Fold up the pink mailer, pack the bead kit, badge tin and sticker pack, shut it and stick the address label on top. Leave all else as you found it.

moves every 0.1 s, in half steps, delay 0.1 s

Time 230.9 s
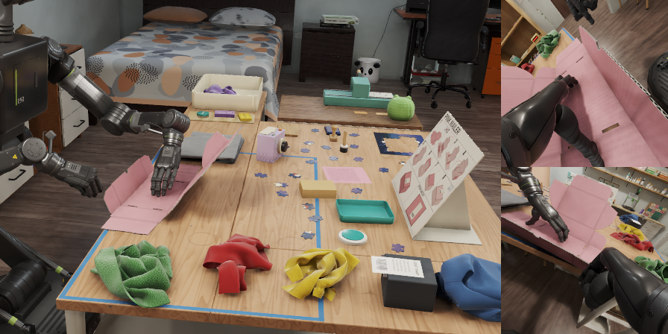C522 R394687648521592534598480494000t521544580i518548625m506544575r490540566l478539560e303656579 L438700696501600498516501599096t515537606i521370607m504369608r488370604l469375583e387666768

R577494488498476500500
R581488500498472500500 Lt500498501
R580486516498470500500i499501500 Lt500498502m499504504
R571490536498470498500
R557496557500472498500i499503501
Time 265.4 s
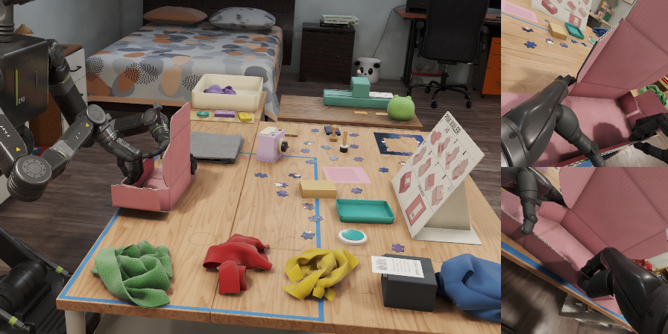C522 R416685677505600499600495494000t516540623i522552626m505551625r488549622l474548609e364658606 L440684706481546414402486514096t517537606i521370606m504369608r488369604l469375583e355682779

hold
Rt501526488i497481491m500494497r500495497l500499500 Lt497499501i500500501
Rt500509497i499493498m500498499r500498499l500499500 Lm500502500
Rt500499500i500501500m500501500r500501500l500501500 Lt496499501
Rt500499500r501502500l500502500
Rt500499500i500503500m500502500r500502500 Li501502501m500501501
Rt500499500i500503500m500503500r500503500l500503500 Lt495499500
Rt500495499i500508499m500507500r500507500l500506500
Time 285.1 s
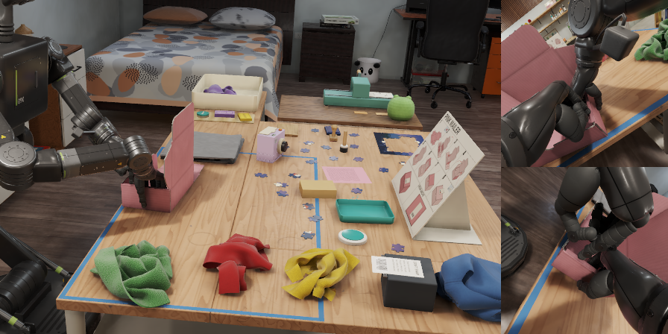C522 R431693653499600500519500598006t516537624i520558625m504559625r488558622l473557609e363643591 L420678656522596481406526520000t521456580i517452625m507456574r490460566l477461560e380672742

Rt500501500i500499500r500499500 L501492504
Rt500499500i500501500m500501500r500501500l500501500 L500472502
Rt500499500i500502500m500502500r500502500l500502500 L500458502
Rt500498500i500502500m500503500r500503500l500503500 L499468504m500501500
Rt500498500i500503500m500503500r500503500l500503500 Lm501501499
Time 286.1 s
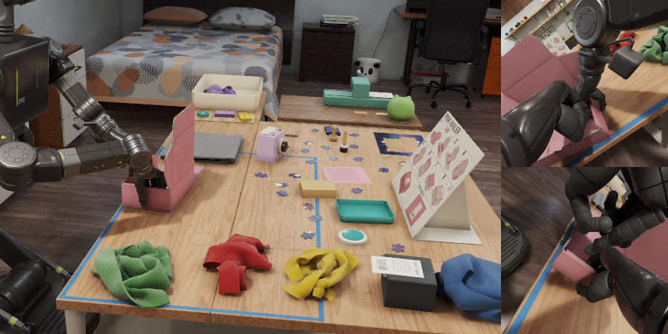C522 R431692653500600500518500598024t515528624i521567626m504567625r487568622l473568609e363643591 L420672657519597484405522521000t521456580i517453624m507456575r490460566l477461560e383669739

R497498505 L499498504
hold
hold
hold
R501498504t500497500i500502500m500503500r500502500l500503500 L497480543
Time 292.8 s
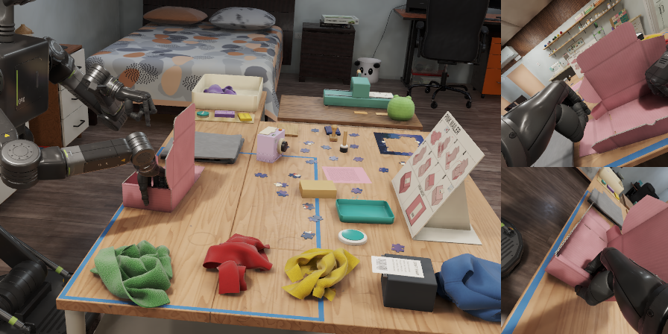C522 R433691656500600500521500598003t516526623i520544623m504544624r487548622l472549609e365642592 L423651712541590485410542510000t521456580i517453624m507456575r490460566l477461560e380666784

R499498460500488500500 L472506422503480483500
R500500443500484500500 L461506393504474477500e504536349
R499500439500482500500 L458504392504472475500e472542342
R500498441500482500500 L467502427501480484500e464532391
R500498445498482500500 L485498470501490492500e480512455
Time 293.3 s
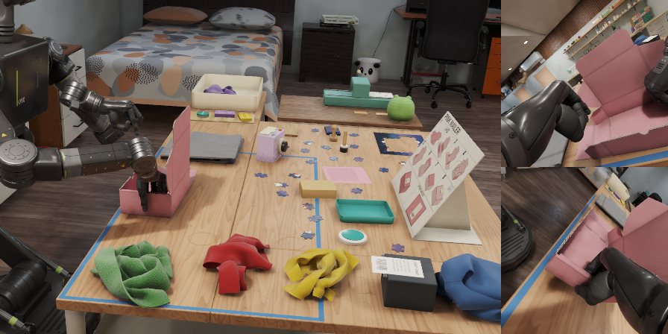C522 R433691644500600501508499600003t517526623i520544623m504544624r487547622l473549609e364641591 L417652691556583497417556495000t521456580i517453624m507456575r490460566l477461560e380673757

R501500449498484500500 Le495502495
R501500449498484500500
R499498462500488500500
hold
hold
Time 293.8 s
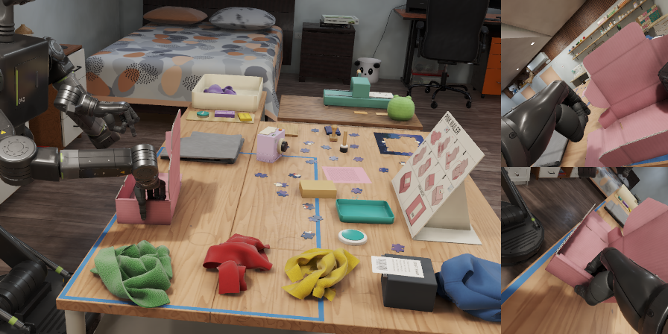C522 R434691632500600501496499600003t517526623i520544623m504544623r487547622l473549609e364639590 L416652689558582498418558493000t521456580i517453624m507456575r490460566l477461560e377675751

hold
Ri497479487m501491495 L528506495498500490500e485512509
L559516488498498478500e483514519
L571526485499496474500e492506526
L567526488500496476500e505496528
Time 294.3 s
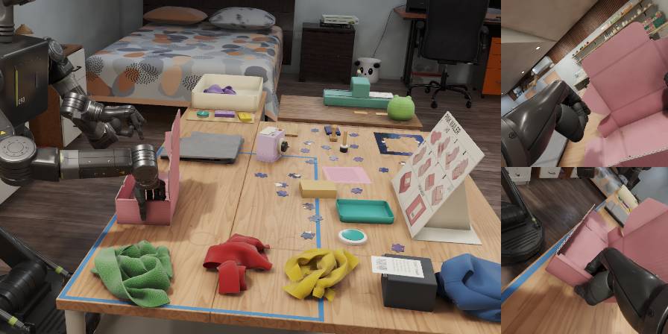C522 R434691632500600500496500600003t517525623i521543623m505544624r487547622l473549609e364639590 L424654687565576499424565492000t521456580i517453624m507456575r490460566l477461560e375677752

L562528493500498480500e509494527
L555528502499498482500e509494527
L549524512498498486500
L546522520499500492500
L543518527499500496500
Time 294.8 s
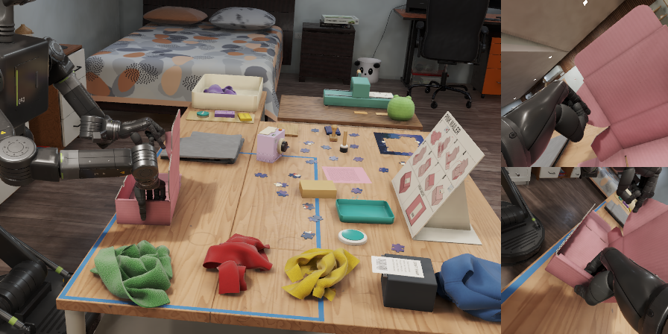C522 R434691632500600500496500600003t517525623i521543623m505544624r487547622l473549609e364639590 L440661687576565501435576491000t521456580i517453624m507456575r490460566l477461560e377675759

L542514529
L543508527
L546502520m499500500
L550498509e521484506
Ri497478486 L543500501
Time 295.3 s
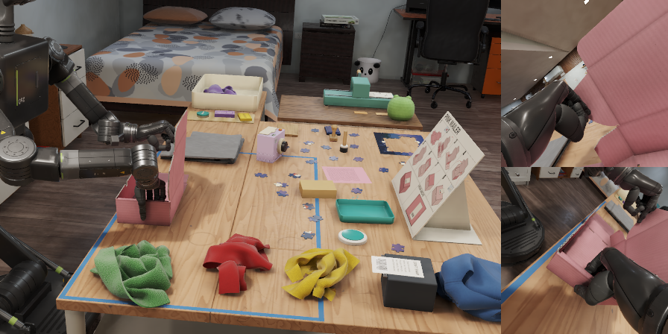C522 R434691632500600500496500600003t518525623i521544623m505543623r487547622l473549609e364639590 L452664693576564501436576491000t521456580i517454624m506456575r490460566l477461560e379673765

L504498499
L462496501i500498501
L439496499m501500500
L438498493
L442498482e485512484
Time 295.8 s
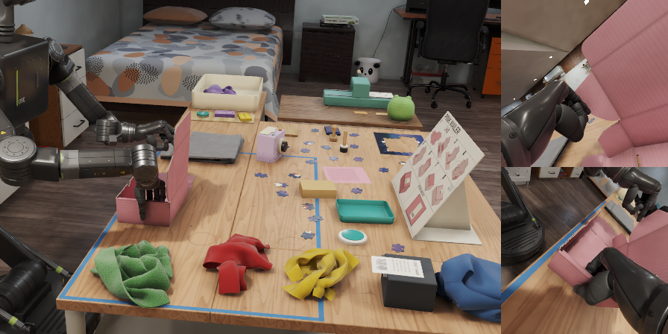C522 R434691632500600500496500600002t518525623i520544623m505542623r487547622l473549609e364639590 L447664692577564500436576491000t521456580i518452625m506456575r490460566l477461560e378674765

Rt500534486 L447496477e490508479
L467496484
hold
hold
L498498502
R498498502500498500500 L492496501
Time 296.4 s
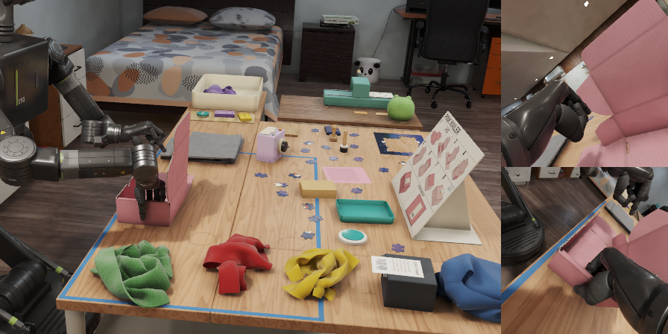C522 R434691632500600500496500600002t518525623i520544623m505542623r487547622l473549609e364639590 L439664689577564501436576491000t521456580i518452624m507456575r490460566l477461560e376676761

R500498502500490500500 L462484501501502506500
R500500502500482500500 L431472498502502514500
R501500504498478500500t499534486i497477485 L412464497503502520500e486512466
R501498504498478500500 L416466499503502520500e489508461
R500498502500486500500 L447480501
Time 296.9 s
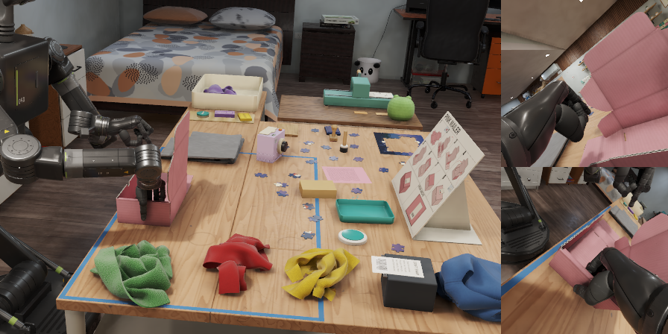C522 R434691632500600500486500599002t519525623i520544623m505541623r487547622l473549609e367638592 L427660688571570500430571492000t521456580i518452624m507456575r490460566l477461560e373678757

Rt497534486i497476485m500495496
hold
hold
hold
Rt498527491i498482489m500495497
Rt499509498i499494497m500498499
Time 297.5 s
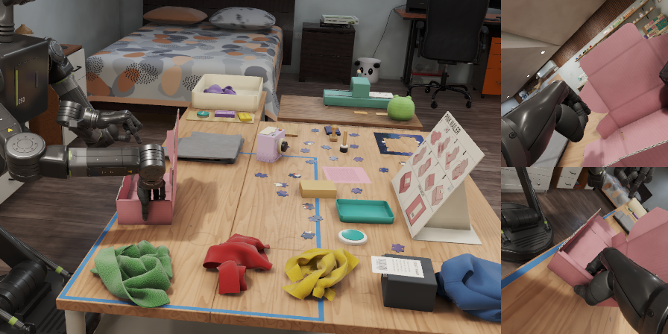C522 R434691632500600500480500598003t518525623i520543623m505543623r487547622l473549609e369638594 L420658688567574501426567494000t521456580i518452624m507456575r490460566l477461560e372679754

Rt500499500i500501500m500501500r500501500l500501500
Rt500499500r500502500l500502500
Rt500499500i500502501m500502500r500503500l500503500
Rt500499500i500502501m500503500r500503500l500503500
R498498502t499496500i500507501m501508501r500507500l500507500
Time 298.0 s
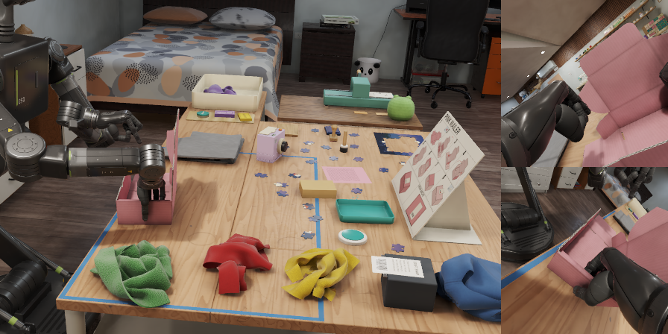C522 R434691632500600500480500598007t518522624i520546624m505544623r487549622l473551609e369638594 L420658688567574501426567494000t521456580i518452624m507456575r490460566l477461560e372679754

Rt498492500i501519501m501518502r500513500l499515500
Rt498489500i501524501m500521502r500523500l499518501
Rt498487500i501524500m499522501r500524500l499521501
Rt499486500i500521499m499520500l498521500
Rt499484500i500521499m499520500r500516500l501518499
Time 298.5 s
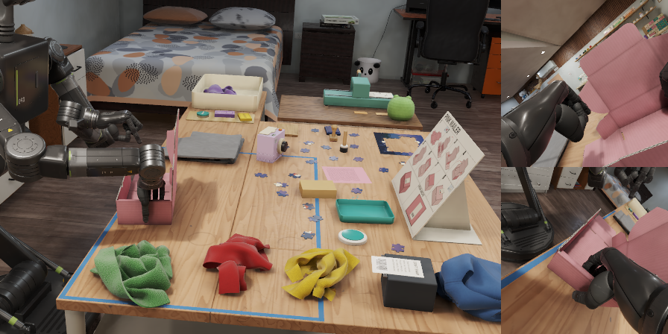C522 R434692632500600500480500598041t516512624i521569626m505567625r487571622l472571610e369638594 L420657688567574501426567494000t521456580i518452624m507456575r490460566l477461560e372679754

Rt499483500i500521500m499520501r500518500l501516497
Rt500485499i500517500m499520500r500520500l502513496
Rt500493499i500511500
Rt500499500l500505498
Rt500503501l500503499
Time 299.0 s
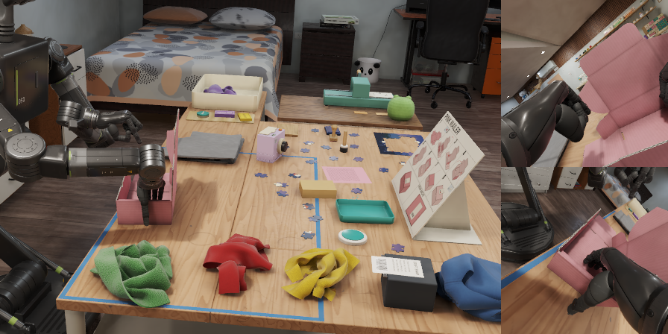C522 R434692632500600500480500598093t515489623i521597626m504597625r487598622l473596606e369638594 L420657688567574501426567494000t521456580i518452624m507456575r490460566l477461560e372679754

Rt500504501
Rt500505501l500502499
Rt500503500
R498496500
R498482498500506498500
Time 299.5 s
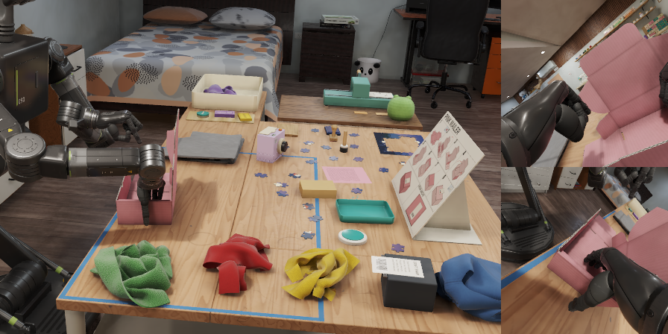C522 R434692632500600500480500598089t515495625i521600625m504599625r487600622l473598606e369638594 L420657688567574501426567494000t521456580i518452624m507456575r490460566l477461560e372679754

R499466496500514498500
R497458494500516500500
R497456496500514500500
R496454501500510500500
R497454505500508500500 L498498502
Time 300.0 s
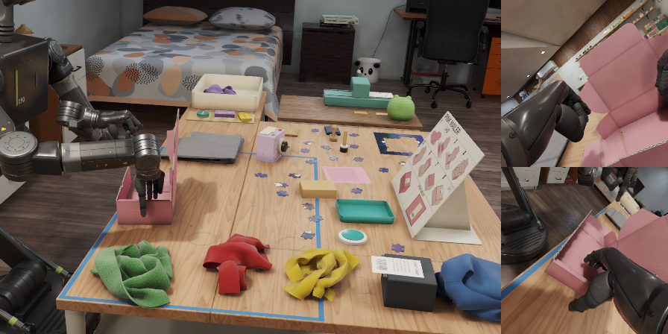C522 R434683631500600500490500600089t515494624i521600625m504599625r487600622l473598606e366636590 L420657688567574501426567494000t521456580i518452624m507456575r490460566l477461560e372679754

R496454511e498480488
R495458517500502500500
R492466526500502498500
R490474534499504496500
R491484540499504496500
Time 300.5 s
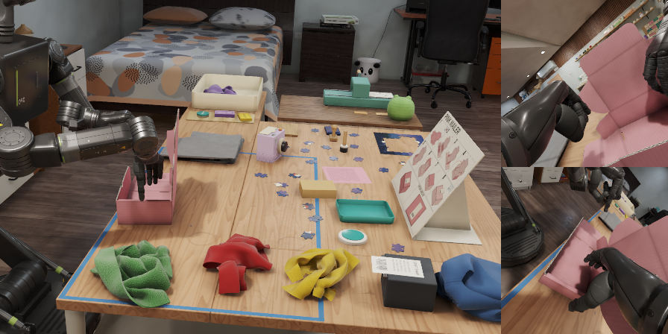C522 R433673634501600500494500600089t515494624i521600625m504599625r487600622l473598606e365632587 L420657688567574501426567494000t521456580i518452624m507456575r490460566l477461560e372679754

R492494546501502496500
R492504548501502496500
R492514546501502496500
R494524538
R495532531
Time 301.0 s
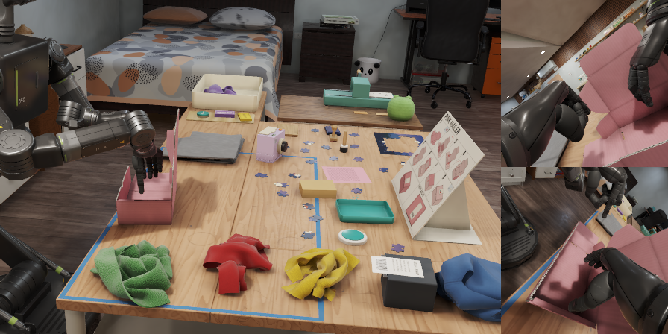C522 R431674646505600500496500600089t515494624i521600625m504599625r487600622l473598606e365634588 L420657688567574501426567494000t521456580i518452624m507456575r490460566l477461560e372679754

R498538523
R499542514500500498500
R497544509
R497544505e494512503
R498544502
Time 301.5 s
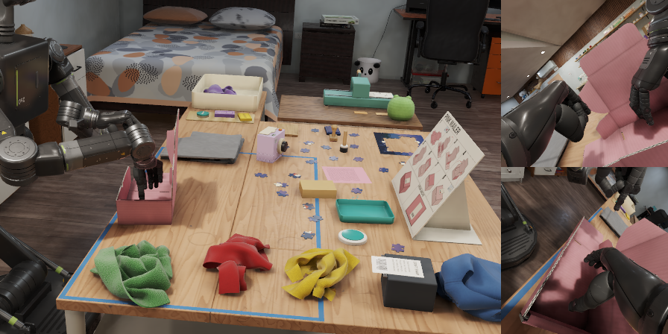C522 R431685650505600500496500600089t515494624i521600625m504599625r487600622l473598606e365639590 L420657688567574501426567494000t521456580i518452624m507456575r490460566l477461560e372679754

R500540500
R498536502
R498530502
R498526502
R498522502
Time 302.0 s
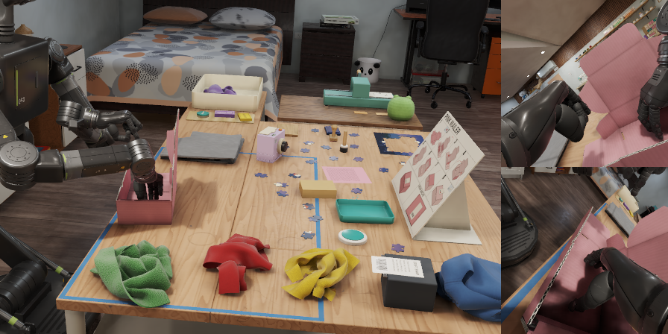C522 R431695650506600501496500600089t515494624i521599625m504599625r487600622l473598606e364643592 L420657688567574501426567494000t521456580i518452624m507456575r490460566l477461560e372679754

R498520500
hold
Rm500502501
hold
Rt500502501m500503502 L508500501
L533510504499496494500
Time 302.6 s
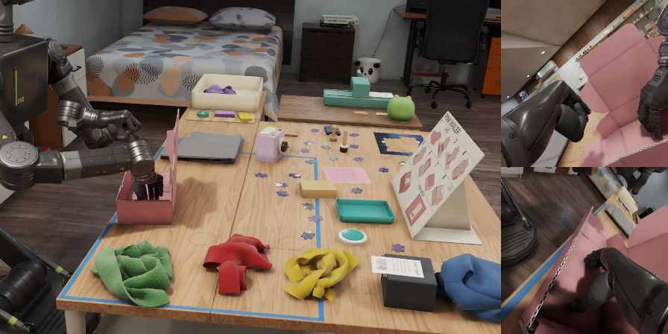C522 R431695650506600501496499600090t515493624i521599626m504598625r487600622l473598606e364644592 L420657688568574501426567494000t521456580i518452624m507456575r490460566l477461560e372679754

L563520509498492488500
Rm499504501 L576524515500492486500e515490530
L576522519498492486500e517488529
Rm499505501 L571518520498494488500e517488525
Rt499502500 L566514519499496492500
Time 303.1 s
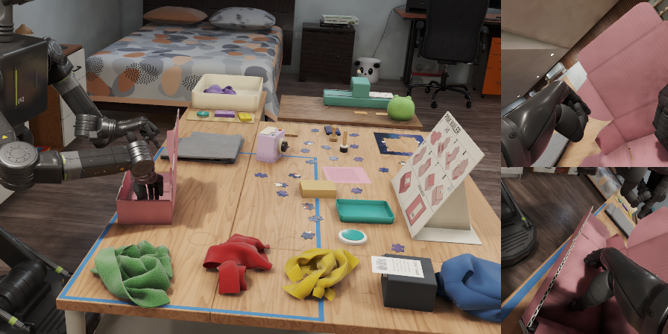C522 R431695650507600502496498600089t515494625i521599626m505598625r487600622l473598606e364644592 L436662691574567505434574488000t521456580i518452624m507456575r490460566l477461560e375677759

L564510517499498496500
Rm498506501 L564506515499498496500
Rt499503501 L560504508
L547502500
Rm498506501 L497498496i499497501e504498497
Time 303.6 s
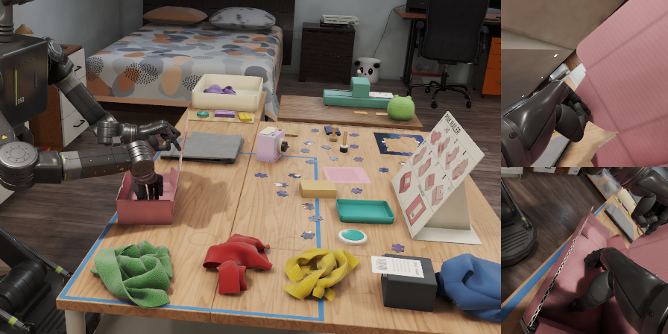C522 R431695650507600502496498600089t515494624i521599626m504598625r487600622l473598606e364644592 L452664694577564506437577487000t521456580i518454624m507456575r490460566l477461560e378674762

L444496494e486510500
Rm498507501 L418496484e474518490
L421496477e473520476
Rt500502500 L450498482i500501500e484512480
R498520500 L483500493
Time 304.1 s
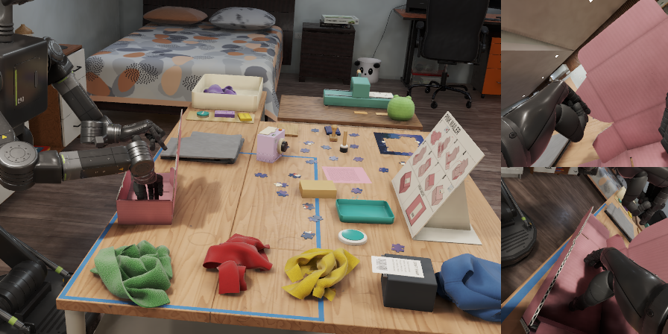C522 R431695650507600502496498600089t515495625i521599626m504598625r487600622l473598605e364644592 L437663690577564506437577487000t521456580i517451625m507456575r490460566l477461560e375676760

Rm499507501
Rt500502500
Rm499508500
Rt500502500
L504500501
L504502501
Rt500501500 L504502501
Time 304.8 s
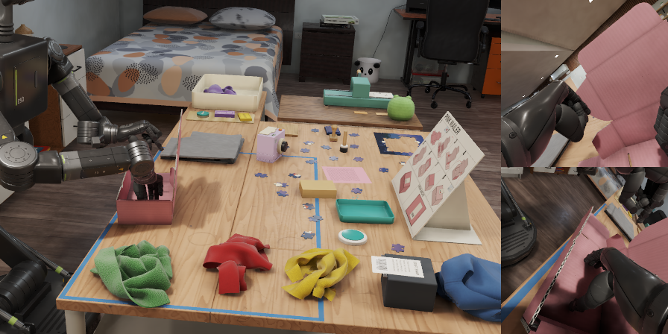C522 R431695650507600502496499600089t515495624i521599626m504599625r487600622l473598605e364644592 L436664690577564506437577487000t521456580i517452624m507456575r490460566l477461560e375677759

hold
hold
L481504507494508513500
L458506514488514526500
Rt500501501 L446506516486518533500
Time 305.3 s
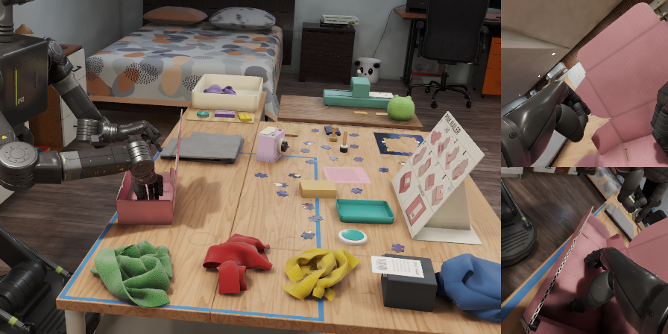C522 R431695650507600502496499600090t515495624i521599626m504600625r487600622l473598605e364644592 L434665690573568501432573487000t521456580i517452624m507456575r490460566l477461560e374677760

L448508515487518531500
L450510515487516531500e480508526
L452510515487516531500
L450508515488518533500
L450510515488518533500
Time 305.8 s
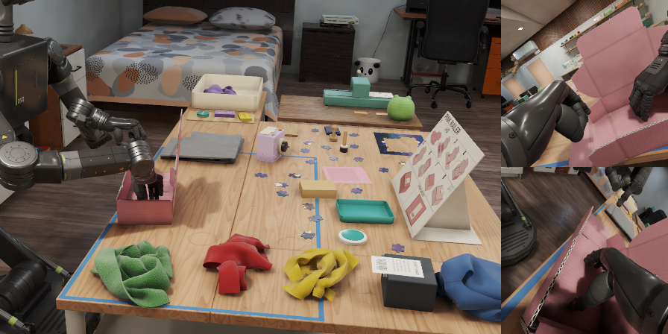C522 R431695650507600501497499600090t515494625i521599626m504600625r487600622l473598605e364644592 L419667693550585482413549492000t521456580i517452624m507456575r490460566l477461560e367680766

L452512515487516531500
Rm499505500 L455518512489516528500
L461528511490514524500e476502535
L469538510492512522500
Rm500504501 L485546509493512516500
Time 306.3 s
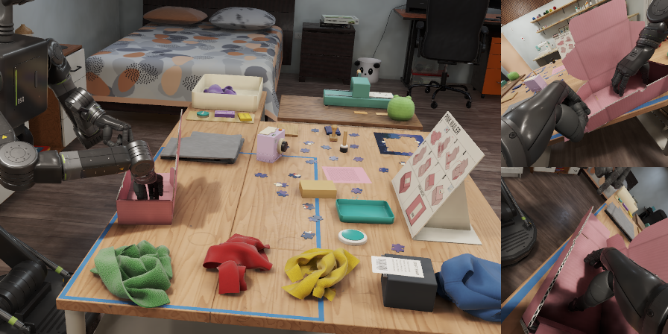C522 R431695650507600501497499600091t515494625i521599626m503601625r487600622l473598605e364644592 L406673695524591468403526501000t521456580i517452624m507456575r490460566l477461560e360682774

L503550508496512511500
Rm500503501 L527550505499514506500
Rt500502500 L547542502502518502500
Rt500504500i500498500m501500500 L560528495502524500500
Rt500508502i500496501m501498501 L565514487502528498500e553466525
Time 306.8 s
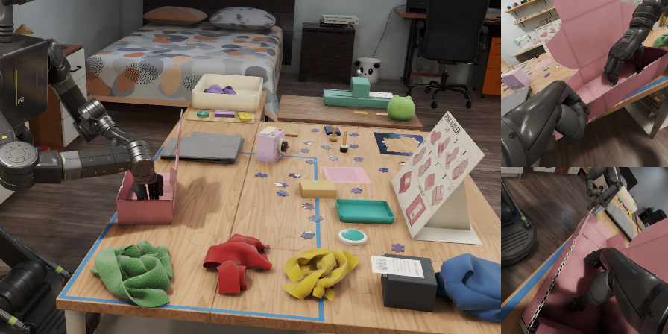C522 R431695650507600502497499600091t515494624i521599626m503601625r487600622l473598605e364644592 L410685696513592464403519514000t521456580i517453624m507456575r490460566l477461560e357679785

Rt500512502i500494501m501496500 L564506472502530498500
Rt500509502i500496501 L557502457502530500500
L541500442500526500500
L521500433500520498500
L498500429500512500500
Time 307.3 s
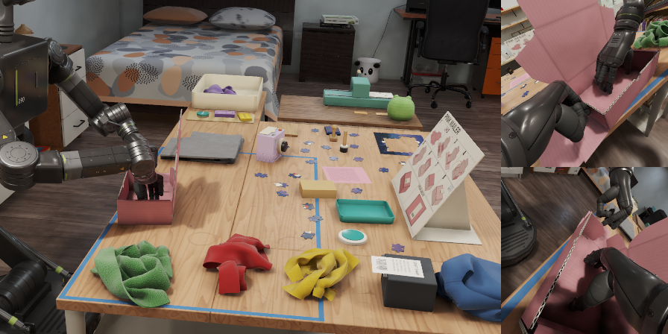C522 R431695650506600501497499600090t515494625i521598626m504600625r487600622l473598605e364644592 L423686686505593463410520538000t521456580i517454624m507456575r490460566l477461560e371673785

Rt500507501i500497501m500498501 L480500430500508500500
L463500440i500498501
Rt500506501i500498500 L453502453
L463504474
L483506493
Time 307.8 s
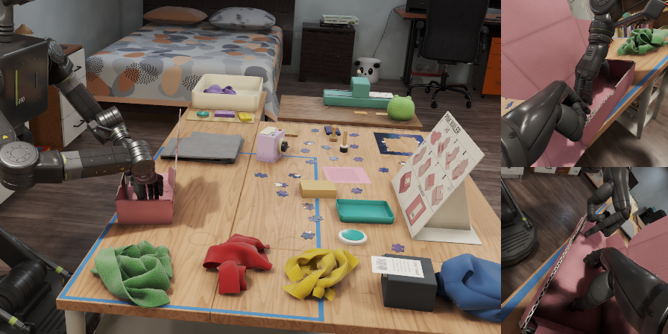C522 R431695650506600502496499600090t515494624i522598626m505600625r487600622l473598605e364644592 L417686671503593463412520543000t520454579i517452625m507456575r490460566l477461560e374676771

Rt500505501 L518500519
Rt500504501i499499501m499499501 L546490543t502502501e518478542
L553472560t501502501e521470551
Rt500503500i499499500 L541458560498496498500e517472548
Rt500505501i499498500m499498501 L526454552497492496500t499500500e507480539
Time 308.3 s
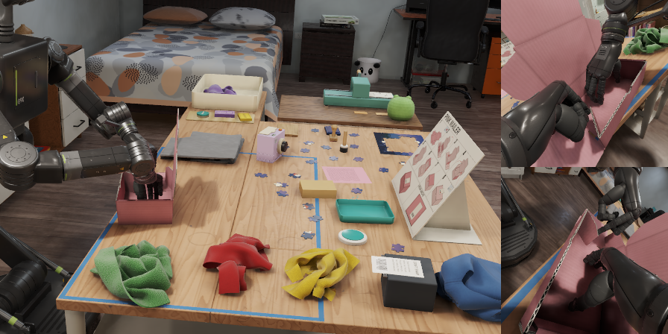C522 R431695650506600501496499600090t515494625i522598626m505600625r487600622l473598605e364644592 L424682680503593463412520543000t522456580i518452625m507456575r490460566l477461560e376673777

Rt500509501i499496500m499497500 L519458549495486495500
Rt500508502i499497501 L512470545493480493500
Rt500506501i499498500 L512482543492474491500
Rt500504501m499498501 L514496542492468489500
Ri499499500 L516504542490466488500
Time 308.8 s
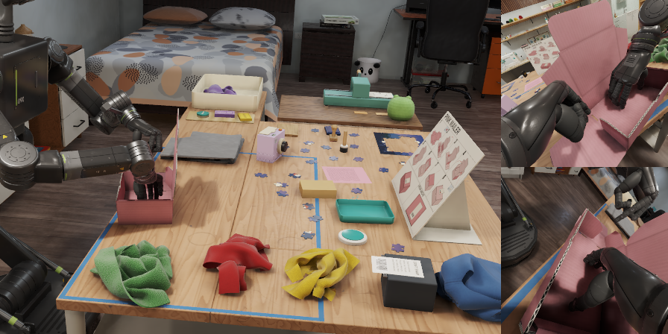C522 R431695650506600501496499600089t515494624i522599626m505599625r487600622l473598605e364644592 L428674692516590459408528526000t521456580i518452625m507456575r490460566l477461560e373671785

Rt500503501m499499501 L518512544490468488500
L526516544490470490500
Rt500502500 L539524546493476493500
Rt500503500 L550528544495482495500e481500518
Rt500504500i499499500 L559532534497488494500e496496513
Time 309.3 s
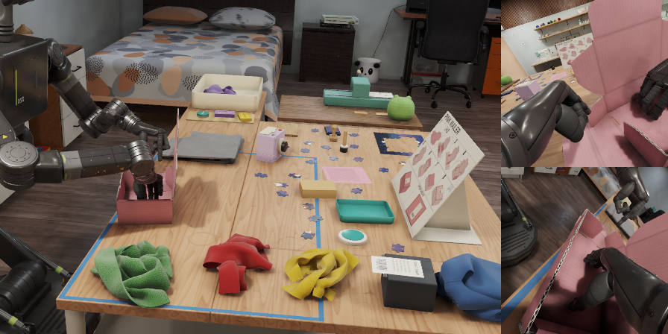C522 R431695650506600501496499600089t515494624i522598626m504599625r487600622l473598605e364644592 L435678704534584458407537499000t521456580i518452625m507456575r490460566l477461560e362676788

L560534520497492496500e507496503
Rt500503501 L550530497500498498500e512500488
L533524478502504498500
L505516460503510495500
Rt500502500 L479510453507514493500
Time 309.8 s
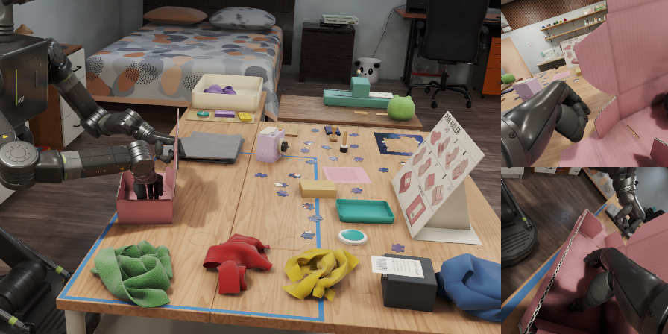C522 R431695650506600501496499600090t515494624i521598625m505599625r487600622l473598605e364644592 L447685704537583459408540497000t521456580i518452625m507456575r490460566l477461560e363676787

Ri499500500 L462506444508518490500
L455506439508520490500
L461504432508522490500
Rm500500501 L476504423508520490500i500502499e520506464
Rt500502501 L502504416505516493500i501505499
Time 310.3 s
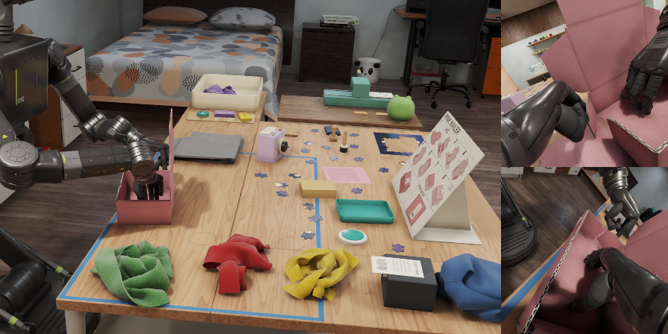C522 R431695650506600502496498600089t515493624i521597626m504597625r487600622l473598605e364644592 L438686690538583459413547515000t521456580i517449625m507456575r490460566l477461560e363678782

L523500425503510495500i500502499
L544498437
L552500452i500499500
L540500473i500500501m499500500
Ri501500500 L515500495
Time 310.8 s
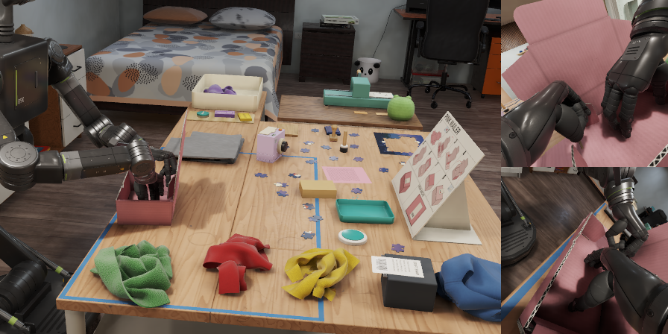C522 R432695650507600501497499600090t515493624i520599625m502598625r487600622l473598605e364644592 L446687673538583458416549521000t521456580i518455623m507457574r490460566l477461560e371678768

L480496522m499499501
L453488543i499497501e476504549
L448474552i499497501
L461462554502502502500
L471454552504504501500
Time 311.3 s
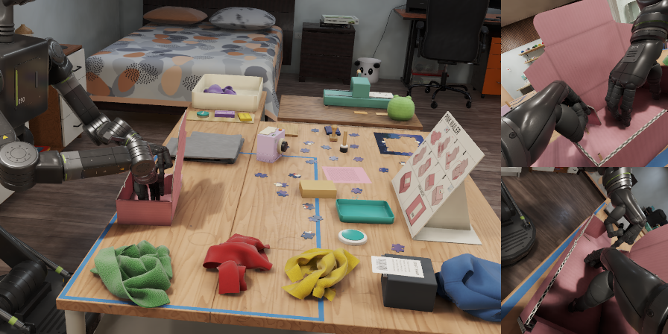C522 R432695650507600501497499600090t515493624i521599625m502598625r487600622l473598605e364644592 L439683680538583458416549521000t521456580i517453624m506456574r490460566l477461560e369678774

L477450551504508501500
L477456553507514503500
L478466559511520506500
L475478563516524507500
L471484566517528507500e513422597
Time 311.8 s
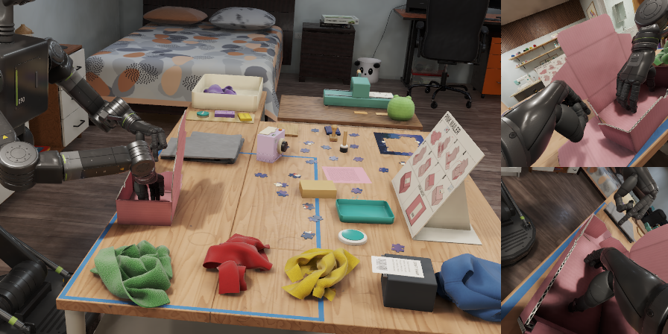C522 R432695650507600501497499600090t515493624i521599625m502598625r487600622l473598605e364644592 L432673694531586460418545534000t521456580i517452625m506456574r490460566l477461560e371670790

L471488566516530507500e505414597
L471490568516530507500e496408592
L469494568517530507500
L471494564517530505500
L483496540511520504500
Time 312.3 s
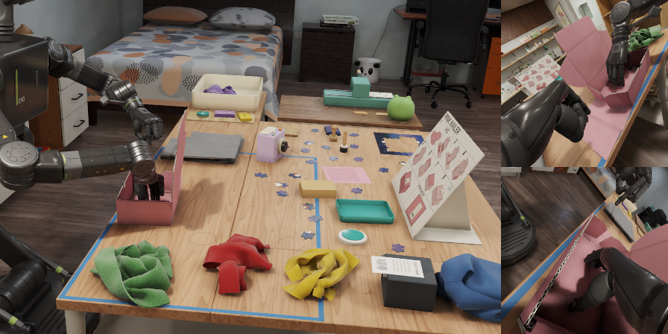C522 R432695650507600501497499600090t515493624i521599625m502598625r487600622l473598605e364644592 L423671712516593468428533561000t521456580i517452625m506456574r490460566l477461560e371648814

L494498513
hold
hold
hold
L500498500
L501504486497494505500
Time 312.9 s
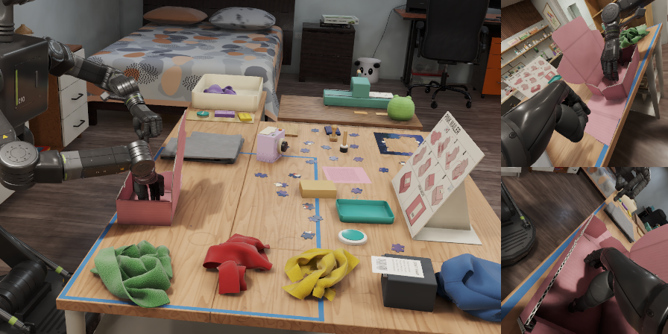C522 R432695650507600502497499600090t515493624i521599625m502598625r487600622l473598605e364644592 L422671716513595470431530566000t521456580i517452625m506456574r490460566l477461560e369641819

L507514458494482511500
L510524439491474518500
L511528435491472518500
L510530439493476516500
L512532441493480516500
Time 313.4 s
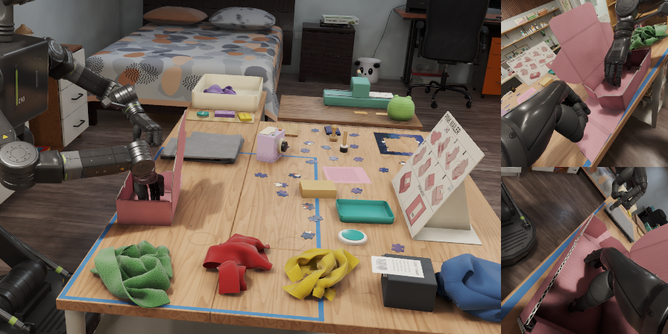C522 R432695650507600502497499600090t515493624i521599625m502598625r487600622l473598605e364644592 L423676704507594466418525551000t521456580i517452625m506456574r490460566l477461560e374653808

L512532443494486511500
L515534445497494507500
L513530445499502504500
L510522443500506500500
L502514441500508498500
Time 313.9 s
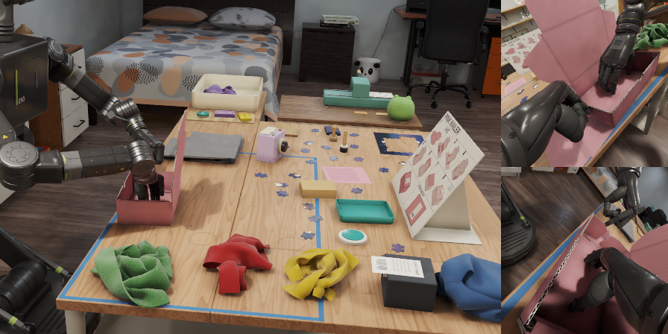C522 R432695650507600502497499600090t515493624i521599625m502598625r487600622l473598605e364644592 L427684689502593463413520544000t521456580i517452624m506456574r490460566l477461560e378664792

L490506441500506500500e518512452
L478502443500504500500e512512455
L466502447
L460502458
L454504468t501500500
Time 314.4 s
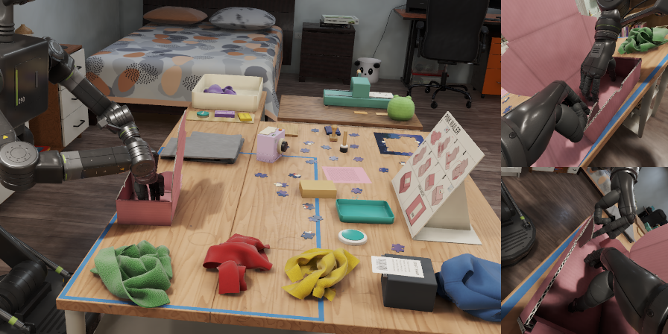C522 R432695650507600502497499600090t515493624i521599625m503598625r487600622l473598605e364644592 L422686675501593463415520548000t520456580i517452624m506456574r490460566l477461560e381668779

L460506481
hold
L487508494
Lt502502501
hold
L503504506500496500500t502503502
